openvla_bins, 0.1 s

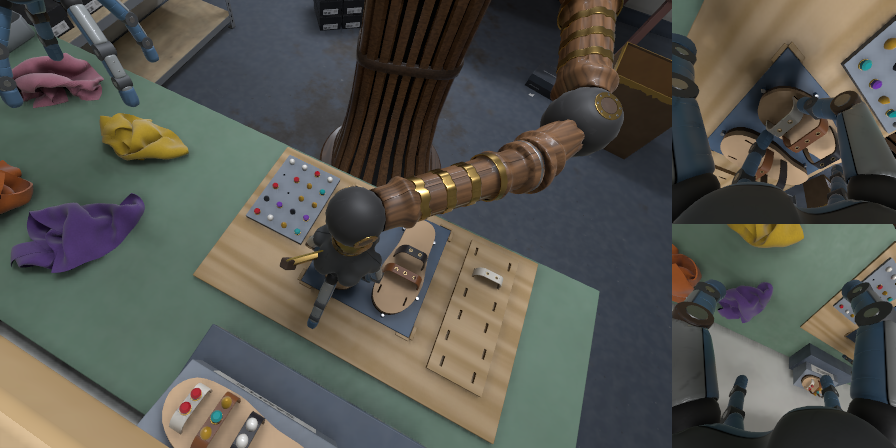R -403 -248 520, -8 65 75, 81 49 -33, 195, tips 0 -110 179, 109 0 179, 0 109 179, -109 0 179. L 16 90 698, -4 35 93, -89 -44 13, 57, tips 0 39 179, 136 0 165, 0 -38 179, -138 0 164. Camera 743, 6 -42 -91

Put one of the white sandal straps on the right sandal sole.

128 128 128 128 128 128 255 128 128 128 128 128 128 128 128 128 128 128 128 128 129 130 128 128 128 55 128 128 128 128 128 128 128 128 128 128 128 128
